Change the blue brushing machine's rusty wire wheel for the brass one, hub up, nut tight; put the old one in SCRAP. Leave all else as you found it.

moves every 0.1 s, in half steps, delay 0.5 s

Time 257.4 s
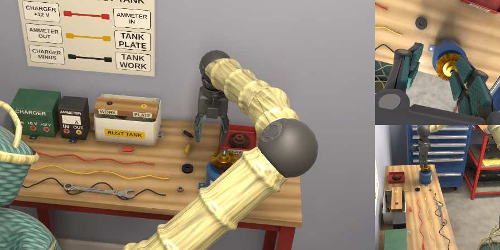C539 R526787591500600500600500490057e556699479

R499534499e504512510
R499512499
hold
hold
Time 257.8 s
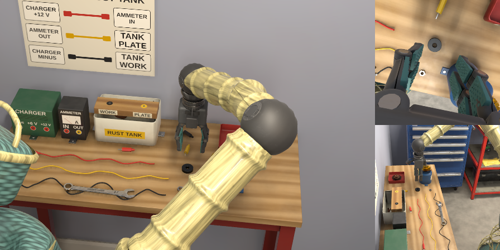C539 R515804600500600499600500490057e551702496

R500520500500500500496
R500542497
R500548500
R500538500e503516516
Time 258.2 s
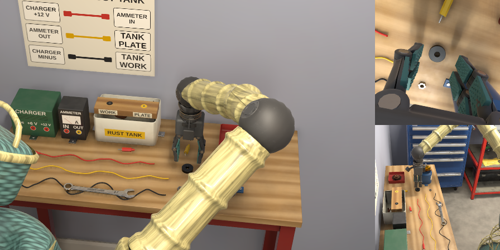C539 R513816601500600500600500491057e550705500

R499530499e505514512
R499524499e502510509
R497514500e500506506
R497504500500500500460
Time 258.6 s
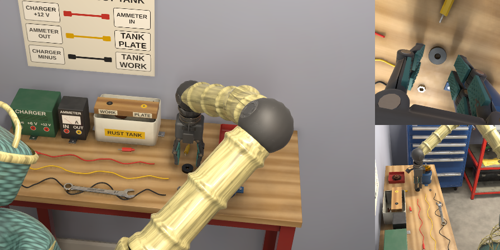C539 R513821601500600500600500491053e550706501

R500498500500500500460
R500498500500500500460
R500500500500500500490
R500500500500500500490
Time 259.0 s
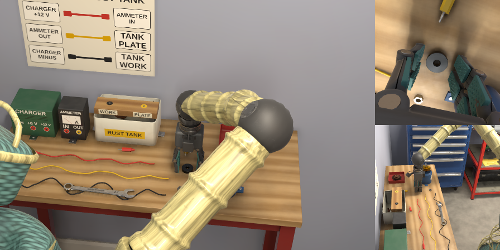C539 R513828601500600500600500491053e551709504

R500500500500500500490
hold
hold
hold
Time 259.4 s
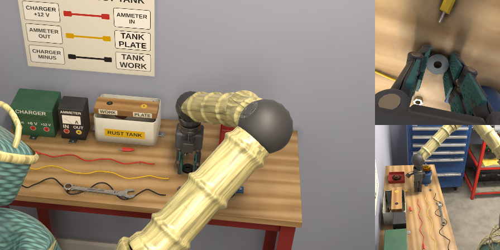C539 R513829601500600500600500490033e551709504

hold
R499470499
R499438499
R502408496e501470462
R509392492e506470452
R521386484e509470444
R530390476e511474437
R545400466e518480430
R558414454e526488424
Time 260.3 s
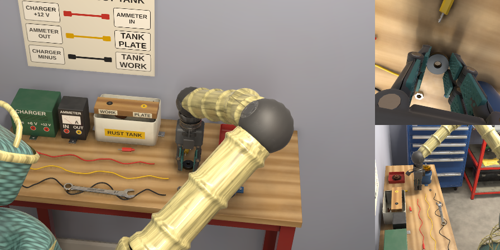C539 R513823601500600500600500491033e551706502

R573438443e537502419
R577466439e542514420
R564496451
R545516466
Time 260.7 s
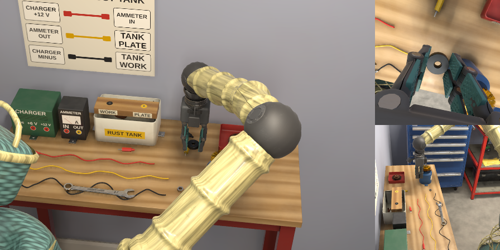C539 R518799598500600501600500490033e553700489

R521516484
hold
R499500499
hold
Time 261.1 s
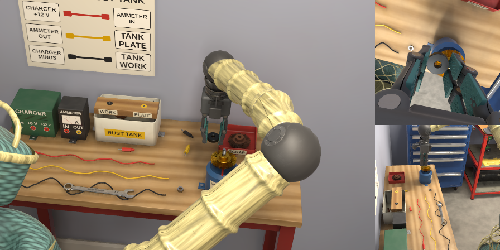C539 R532785586499600501600501490033e560700471

hold
R499506501
R499514501
R500518500
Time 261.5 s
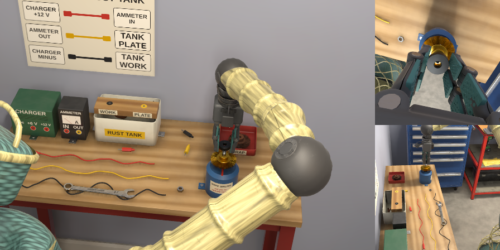C539 R538787582500600500600500490033e564702467

R499520499
R499524499e507510505
R499526501e508512506
R499516501
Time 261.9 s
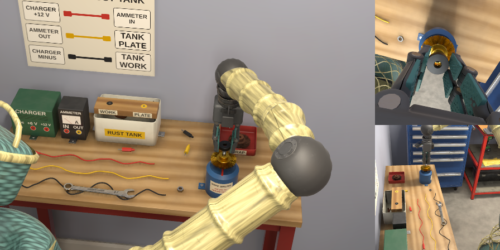C539 R538788582500600500600500490033e564702467

R499504501
hold
hold
R500500500500500500519
